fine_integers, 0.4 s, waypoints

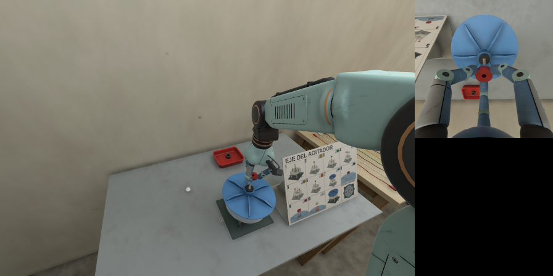R 418 -10 258, 1 -1 -100, 31 95 -1, 27, tips 0 -22 146, 19 10 146, -18 11 146. Base. Camera 58 200 721, 79 -9 -61, -12 -99 0
41798,-1006,25782,4933,30959,-103,2651,0,-2161,14605,1866,1017,14577,-1804,1054,14650,0,0,0

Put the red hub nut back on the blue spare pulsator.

41870,-931,25081,5043,30763,-97,1161,0,-740,13986,118,79,13600,169,-44,13564,-64,-17,1
